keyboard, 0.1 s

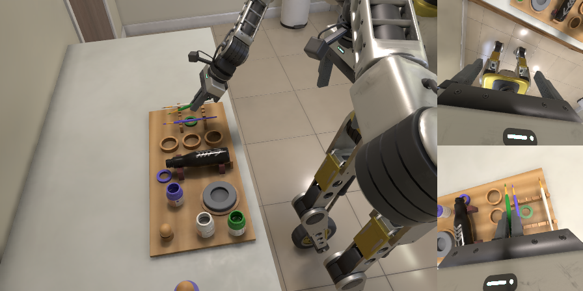R -107 645 757, -60 79 -9, -13 1 99, 7. L 198 392 460, 0 100 0, -29 0 96, 110. Base. Camera 763, -4 74 67, 100 5 0

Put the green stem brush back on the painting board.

R> a6 f5 w12 k1 j4 x7
